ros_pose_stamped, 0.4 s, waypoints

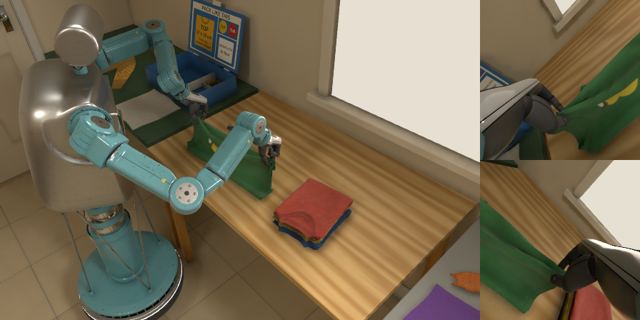R 591 -268 125, -9 -4 -99, 92 38 -10, 0, tips 16 39 123, 16 57 124, 6 45 63. L 445 71 129, -10 -4 -99, -93 -36 10, 0, tips 15 -38 122, 16 -58 124, 6 -45 63. Base. Camera 196 -1210 989, 23 73 -64, 93 -35 -7
right_pose: {position: {x: 0.5910, y: -0.2683, z: 0.1245}, orientation: {x: -0.556, y: -0.830, z: 0.043, w: 0.028}}
right_gripper: {position: 0.0000}
right_thumb: {thumb_x: 0.0157, thumb_y: 0.0386, thumb_z: 0.1231}
right_index: {index_x: 0.0161, index_y: 0.0571, index_z: 0.1243}
right_middle: {middle_x: 0.0065, middle_y: 0.0447, middle_z: 0.0627}
left_pose: {position: {x: 0.4451, y: 0.0713, z: 0.1295}, orientation: {x: 0.823, y: -0.566, z: -0.030, w: 0.043}}
left_gripper: {position: 0.0000}
left_thumb: {thumb_x: 0.0152, thumb_y: -0.0380, thumb_z: 0.1224}
left_index: {index_x: 0.0160, index_y: -0.0583, index_z: 0.1237}
left_middle: {middle_x: 0.0065, middle_y: -0.0450, middle_z: 0.0628}
base: {forward: 0.0000, left: 0.0000, turn_left: 0.000}

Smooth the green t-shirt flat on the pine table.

right_pose: {position: {x: 0.6044, y: -0.2629, z: 0.1078}, orientation: {x: -0.556, y: -0.830, z: 0.047, w: 0.030}}
right_gripper: {position: 0.0006}
right_thumb: {thumb_x: 0.0164, thumb_y: 0.0440, thumb_z: 0.1210}
right_index: {index_x: 0.0170, index_y: 0.0514, index_z: 0.1224}
right_middle: {middle_x: 0.0064, middle_y: 0.0448, middle_z: 0.0632}
left_pose: {position: {x: 0.4521, y: 0.0740, z: 0.1184}, orientation: {x: 0.823, y: -0.566, z: -0.031, w: 0.043}}
left_thumb: {thumb_x: 0.0156, thumb_y: -0.0410, thumb_z: 0.1214}
left_index: {index_x: 0.0164, index_y: -0.0549, index_z: 0.1227}
left_middle: {middle_x: 0.0064, middle_y: -0.0444, middle_z: 0.0635}
